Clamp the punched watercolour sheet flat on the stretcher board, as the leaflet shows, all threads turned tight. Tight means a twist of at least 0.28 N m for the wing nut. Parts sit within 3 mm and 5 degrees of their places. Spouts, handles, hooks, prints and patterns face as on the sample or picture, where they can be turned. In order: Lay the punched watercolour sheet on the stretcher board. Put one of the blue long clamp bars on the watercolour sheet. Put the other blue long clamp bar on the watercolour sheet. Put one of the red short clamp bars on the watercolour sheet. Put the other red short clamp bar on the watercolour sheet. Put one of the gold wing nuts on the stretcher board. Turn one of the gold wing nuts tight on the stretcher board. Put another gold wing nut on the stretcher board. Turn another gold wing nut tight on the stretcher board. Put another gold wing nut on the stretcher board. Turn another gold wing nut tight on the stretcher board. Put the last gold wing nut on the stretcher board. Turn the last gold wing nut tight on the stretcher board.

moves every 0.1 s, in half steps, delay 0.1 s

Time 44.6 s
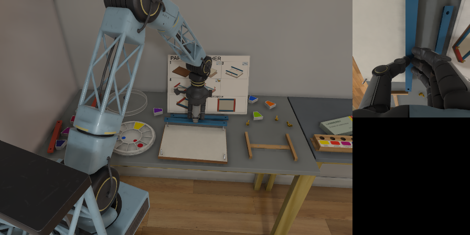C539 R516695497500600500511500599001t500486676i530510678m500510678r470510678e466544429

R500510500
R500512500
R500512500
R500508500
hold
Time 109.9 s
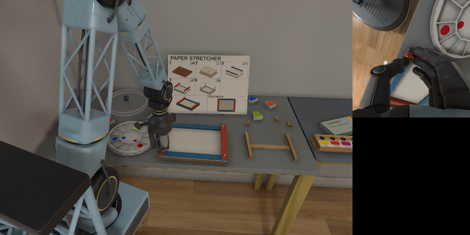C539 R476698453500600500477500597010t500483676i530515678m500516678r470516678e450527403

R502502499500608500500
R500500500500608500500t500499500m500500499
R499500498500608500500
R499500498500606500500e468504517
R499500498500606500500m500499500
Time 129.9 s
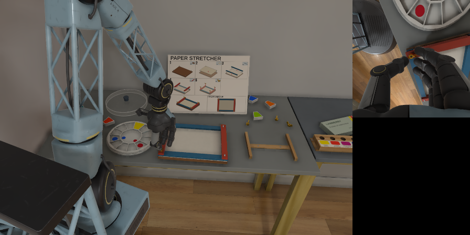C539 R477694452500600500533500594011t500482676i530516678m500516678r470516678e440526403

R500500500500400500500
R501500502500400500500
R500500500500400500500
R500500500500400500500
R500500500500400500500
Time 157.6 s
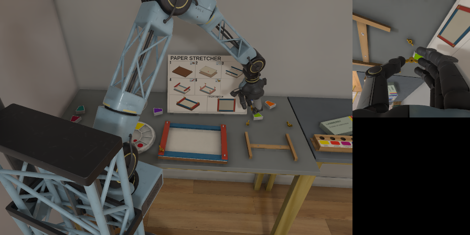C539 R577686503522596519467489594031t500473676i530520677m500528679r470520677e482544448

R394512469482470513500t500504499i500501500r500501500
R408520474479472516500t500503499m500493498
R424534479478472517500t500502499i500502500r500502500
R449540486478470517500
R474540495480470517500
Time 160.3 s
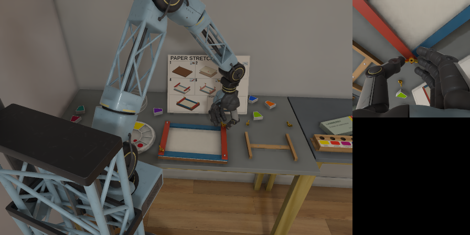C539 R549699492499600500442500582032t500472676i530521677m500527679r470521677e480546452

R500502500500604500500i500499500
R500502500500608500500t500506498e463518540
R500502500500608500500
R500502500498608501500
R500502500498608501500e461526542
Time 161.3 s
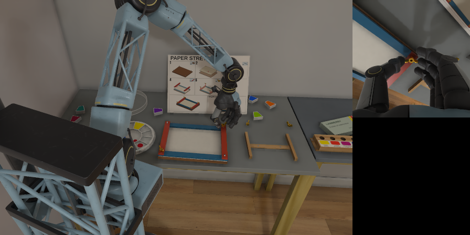C539 R549699492500600500591500542031t500472676i530520677m500527678r470520677e463555469

R500502500500600500500e464536539
R500502500500600500500
R501502502500600500500
R501502502498592501500e471538534
R500500500498560501500
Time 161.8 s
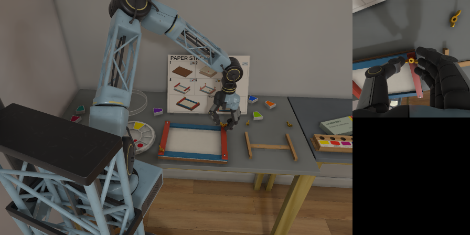C539 R549699492500600500590500457031t500472676i530520677m500527678r470520677e455563479

hold
hold
hold
R500500500t500505499m500494499
R500496500t500501500m500498500
R500494500t500499500m500501500
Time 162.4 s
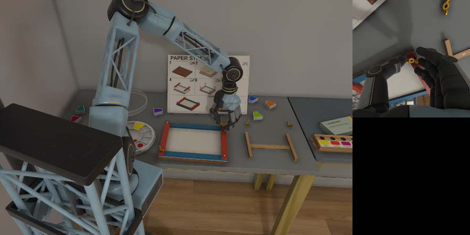C539 R549699492500600499581500442032t500472676i530520677m500527678r470520677e452567482

R500492500i500501500r500501500
R500482500t500499500i500502500r500502500
R500474500t500499500m500501500
R500476497502502499500t500497500i500504500m500503500r500504500
R500486497t500495500i500509501m500505500r500509501
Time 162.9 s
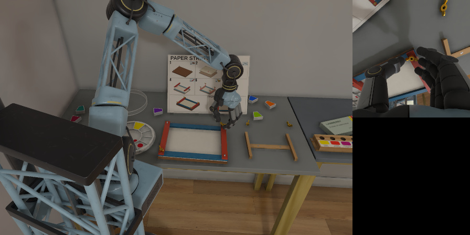C539 R549696492500600499582500442034t500471676i530522677m500529679r470521677e451565480

Rm500503500
Rr500507501
Ri500503500m500499499
Ri500502500r500502500
R500500500500492500500t500503500i500498500m500497500r500498500
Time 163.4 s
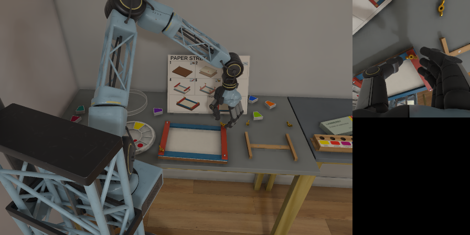C539 R549694492500600500581500441042t500466676i530530678m500532679r470530678e451564479

R500500497500460500500t500507500i500494500m500494500r500494500e509488488
R500500497500426500500t500510500i500490500m500491500r500490500
R502500496502406499500t500512500i500489500m500489500r500488500
R502498499502400499500t500505500i500494500m500493500r500497500e531462462
R502498499499400498500t500508497i500496499m500496499r500496499
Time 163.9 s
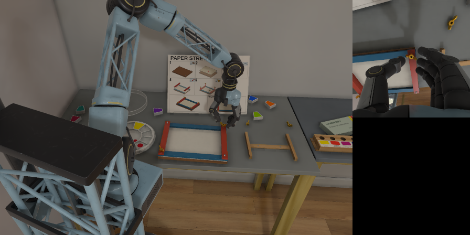C539 R549694491500600500598500481026t500474676i530523678m500524678r470523678e455559475

R501502502499406498500t500502500i500499500m500499500r500498500
R501516502500424500500t500504500i500496500m500496500r500495500
R502526499500454500500t500506498i500496499m500497499r500497499
R498524501500512500500t500518493i500490497m500490497r500491497e502516516
R497510500500566500500t500501500i500499500m500498500r500499500e477526532
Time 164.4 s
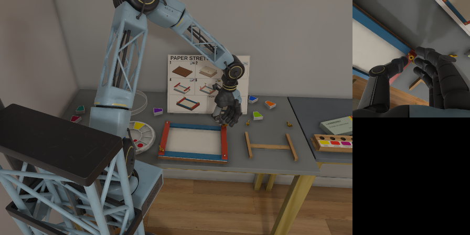C539 R549697491500600500587500550014t500481676i530517678m500518678r470517678e462554468

R497500500501596502500t500504499i500498500m500498500r500497500e466532538
R500500500501602502500
R500502500500600500500t500500501
R500500500500598500500t500499501e468536537
R500500500500596500500t500498501i500501500r500501500
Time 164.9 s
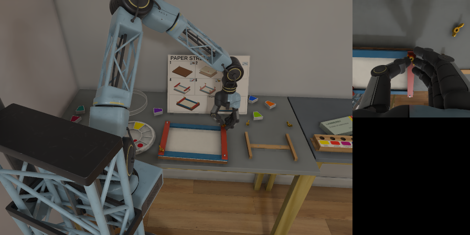C539 R549698491500600500598500479004t500487674i530513677m500515677r470513677e456561476

R500502500498596501500t500498501i500501501m500500501
R500502500498596501500t500498501r500501501e472542533
R500502500500596500500t500498501
R500502500500594500500e473542530
R500498500501580502500t500498501
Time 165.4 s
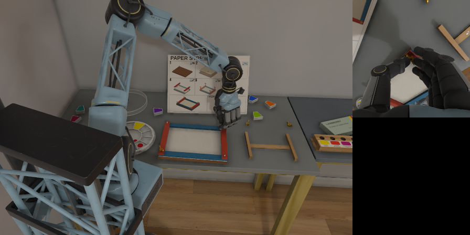C539 R548698491500600500548500412006t500486675i530515678m500515678r470514678e448571485

R501484502500534500500
R502470499500482500500t500497501i500502500m500501500r500502500e496482488
R502474499500438500500t500497501e508468477
R502490499500416500500e521462472
R502500499500406500500t500499500e526458468
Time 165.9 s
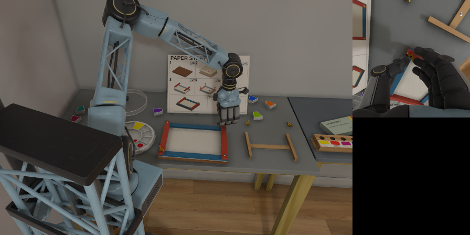C539 R548694491500600500535500406010t500483676i530516678m500516678r470515678e446571485

R500500500500404500500
R500500500499402498500
R502500499500402497500e526462465
R502498499502400499500
R500498500500400500500
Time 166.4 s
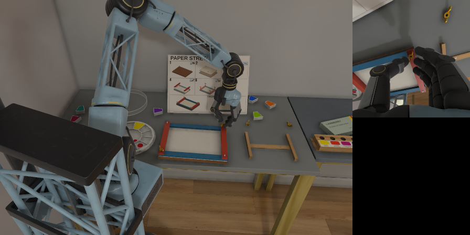C539 R549694491501600500596499473011t500482676i530516678m500516678r470516678e455559474

R500498500500400500500e531468464
R500500500500400500500
R500500500500400500500
R503500500500398497500
R500500500500396497500e531474462
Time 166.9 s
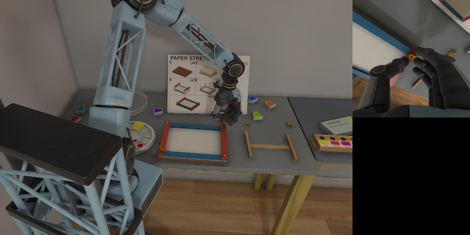C539 R549694491500600500586500550011t500482676i530516678m500516678r470516678e462552467

R498498501500396500500
R500500500500396500500
R503500500500394500500e534482465
R500500500500394500500
R498500501500396500500
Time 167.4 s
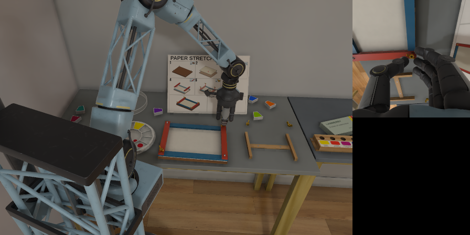C539 R549694492500600500511500599011t500482676i530516678m500516678r470516678e470546457

R500506500500422500500
R500522500500476500500
R498530501500532500500
R500520500500576500500e479520538
R502504499500598500500e466518541
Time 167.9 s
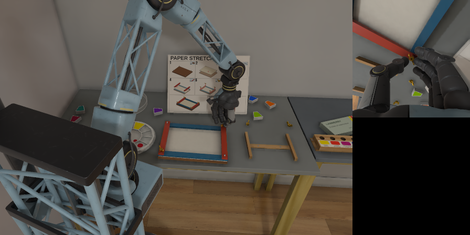C539 R549698492500600500469500595011t500482676i530516678m500516678r470516678e476546454

R500500500500604500500
R502500499500606500500e463522538
R500500497500606500500
R499500498500604500500m500499499e463526540
R500500497500602500500
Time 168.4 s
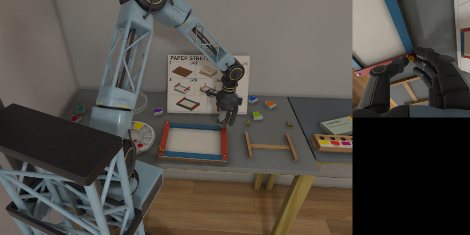C539 R549698492500600500556500583012t500482676i530516678m500517678r470516678e467551464

R500500500501600502500m500498499
R500502500501600502500e466532538
R499500498500600500500
R499500498498600501500
R499500498498600501500e468536537
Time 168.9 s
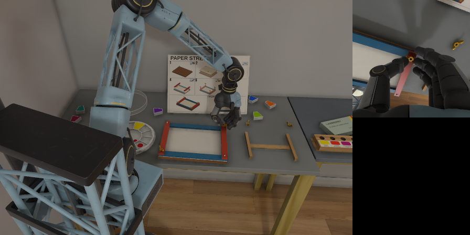C539 R549698491500600500600500508011t500482676i530516678m500516678r470516678e458558474

R500500500501598502500m500498500
R498500501500596500500e468538537
R499500498500596500500
R498502501498596501500e471544534
R500502500501596502500
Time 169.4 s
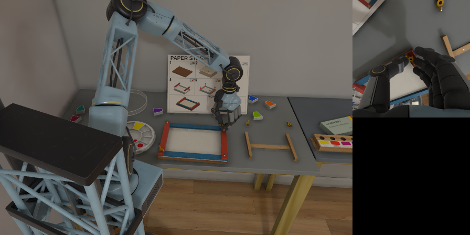C539 R549698491500600500571500429012t500481676i530516678m500516678r470516678e450568482

R500502500500594500500m500498499e476544531
R500500500500574500500
R498500501500538500500t500501500m500499500
R502500499500512500500
hold
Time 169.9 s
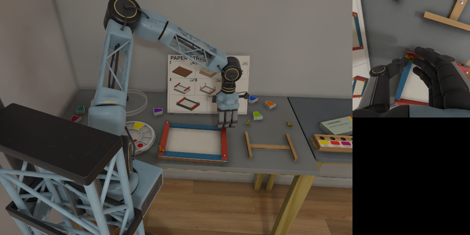C539 R548698491501600500511500401011t500481676i530516678m500516678r470516678e445576488

Rm500500499
hold
R500492500500490500500
R500476500500474500500
R502470499500452500500e504468479
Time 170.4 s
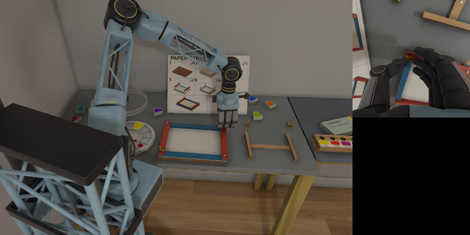C539 R548698491501600500512500401011t500481676i530516678m500516678r470516678e445575488

R502480499500428500500m500500501e514464475
R500496500500410500500e521462472
R500500500500404500500
R499500498500404500500
R502498499500404500500e526462465
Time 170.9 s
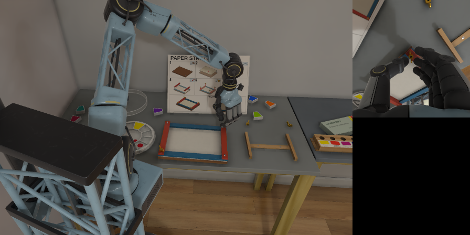C539 R549694491500600500569500427011t500482676i530516678m500516678r470516678e449566481

R500500500502402499500
R500500500500400497500
R502498499499400498500e531464464
R502498499500400500500
R501500502500400500500e534472465
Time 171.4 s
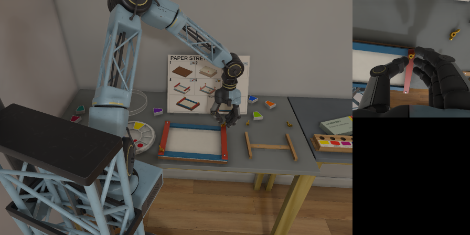C539 R549694491501600500600499506011t500482676i530516678m500516678r470516678e457556472

R500500500502398499500
R498500501500396500500
R500498500500396500500e532476463
R503500500499396498500
R500500503500396497500
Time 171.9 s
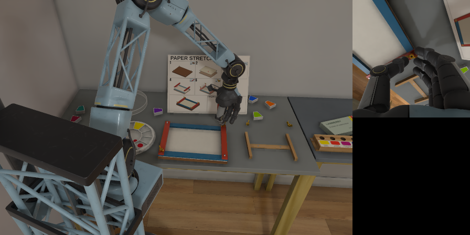C539 R549694491500600500556500583011t500482676i530516678m500516678r470516678e466549462

R500500500500396500500
R500498500500396500500e534482465
R500500500500398500500
R498512501
R502528499500498500500
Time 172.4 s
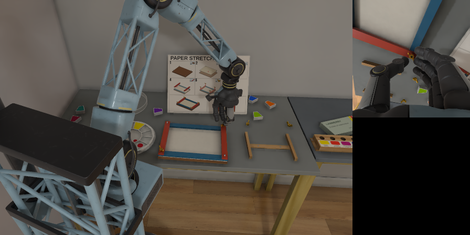C539 R549694492500600500468500595011t500482676i530516678m500516678r470516678e474544453

R500528500500554500500
R500514500500586500500e473520538
R500500497501602502500e463520540
R500500500501606502500
R502502499500606500500m500499499
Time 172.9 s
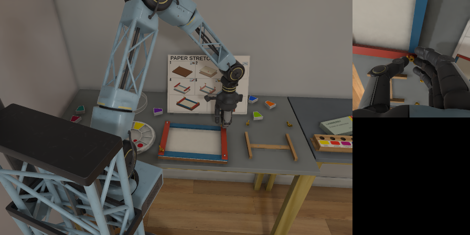C539 R549698492500600500510500600012t500482676i530516678m500517679r470516678e472548459

R500500497500606500500
R499500498498604501500m500499499e463526540
R500500497498602501500
R500500500500600500500e463532540
R500500497500600500500
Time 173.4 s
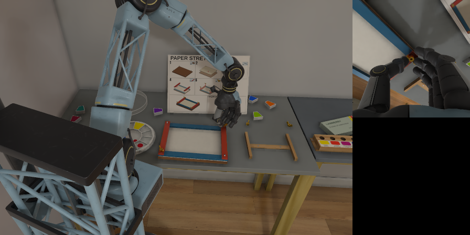C539 R549699492500600500586500552012t500482676i530516678m500517678r470516678e463554469

R499500498500600500500m500498500
R500500500501600502500e466536538
R499500498501598502500
R497502500498596501500
R500500500498596501500
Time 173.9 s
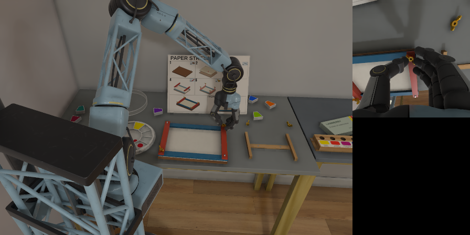C539 R549698491500600501591500459011t500482676i530516678m500516678r470516678e453565480

R500500500500596500500e471540534
R500500500500596500500m500499499
R498502501500596500500e474544532
R500500500501590502500
R500486500500546500500
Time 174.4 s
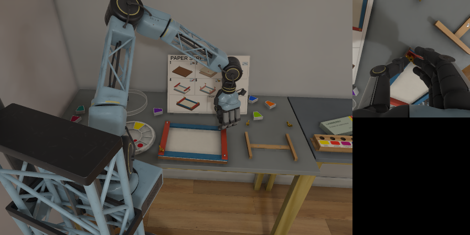C539 R549698491500600500537500407011t500481676i530516678m500516678r470516678e447573486

R500470500500492500500m500500501e493486490
R502472499500446500500e504468479
R502488499500420500500m500501500e520462473
R502498499500406500500e524460469
R500500500500404500500
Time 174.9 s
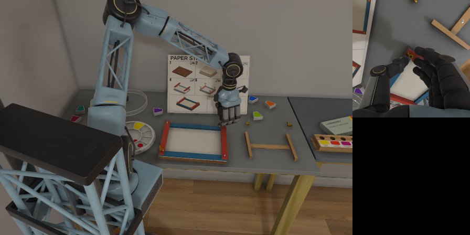C539 R549694491500600500553500415011t500482676i530516678m500516678r470516678e448568482

R500500500499402498500
R502500499500402497500
R500500500502400499500e528462464
R500498500500400500500
R500500500500400500500
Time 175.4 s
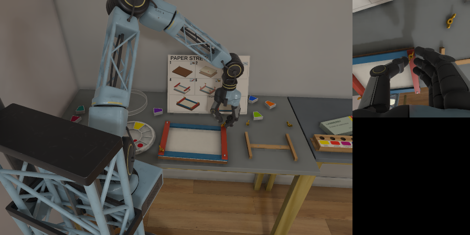C539 R549694491501600501598500478011t500482676i530516678m500516678r470516678e454559475

R500498500500400500500
R500498500500400500500e532470463
R501500502499398498500
R500500500500396497500
R500498500502396499500e534474462
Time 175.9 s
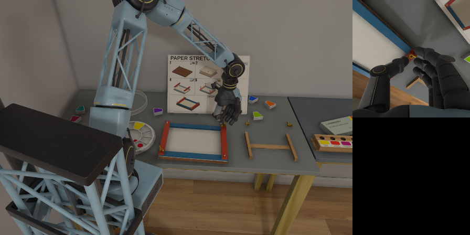C539 R549695492501600500572500570011t500482676i530516678m500516678r470516678e465550463

R500498500500396500500
R500500503500396500500
R501500502500394500500
R500498500500394500500e531486464
R498506501499412498500
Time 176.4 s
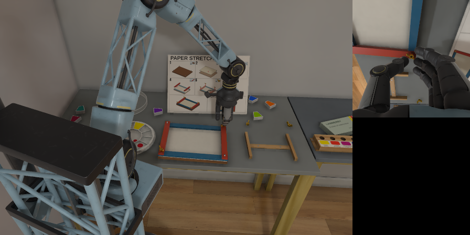C539 R549694492500600500496500600011t500482676i530516678m500516678r470516678e472545455

R500520500500466500500
R502528499500522500500
R500524500500568500500
R498508501500594500500e470518537
R499500498501606502500e463520540
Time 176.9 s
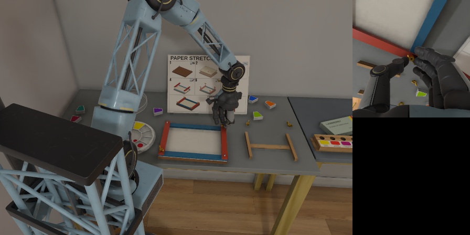C539 R549699492500600500481500598012t500482676i530516678m500517678r470516678e475547456

R502500499501606502500m500499500
R500500497500604500500
R499500498500604500500e463524540
R499502498500604500500m500498500
R500500500500602500500
